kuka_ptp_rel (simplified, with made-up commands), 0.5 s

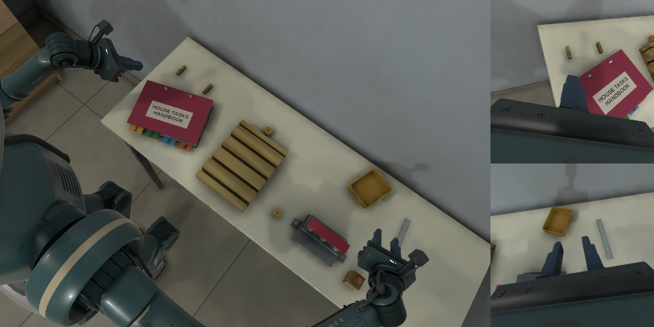R joints -16 69 28 71 -81 52 -44, 454 -666 944, 77 6 -63, 9 -100 1, 34. L joints 18 28 -23 125 -149 81 12, 481 139 923, 62 -33 -71, -47 -89 1, 0. Torso joints 396. Base. Camera 151 -399 1755, 30 14 -94, 57 -82 6

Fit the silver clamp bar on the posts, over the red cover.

R: PTP_REL {A1 -0.27, A2 -0.03, A3 0.30, A4 0.25, A5 -0.16, A6 0.00, A7 0.17}
L: PTP_REL {A1 -0.11, A2 0.10, A3 0.15, A4 -0.03, A5 0.16, A6 -0.14, A7 -0.08}
L: GRIP(0.5)
SET_base({forward 38.5, left -66.9, turn_left 0.09})
